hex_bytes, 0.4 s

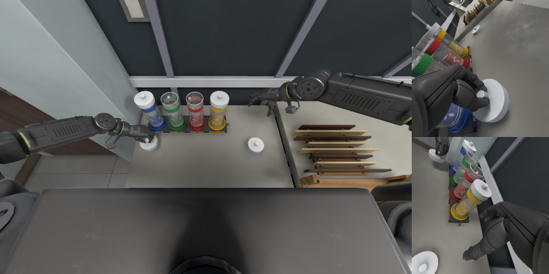R 223 456 362, 0 100 0, -78 0 63, 75, tips 13 -4 104, 17 83 106, 3 83 105, -11 83 102, -23 83 88. L -287 610 288, 1 100 0, -97 1 -25, 12, tips 13 -26 104, 19 -48 106, 3 -52 105, -10 -44 102, -23 -45 92. Base. Head 0 63. Camera 648, 0 89 45, 100 0 0

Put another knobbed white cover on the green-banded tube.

80080080080080080011E8008008008008008008008008008008008008008008009695D54008298217FEFFF80C7CD7E77FD81B7F180180D7F4800800800800800800800800800800800
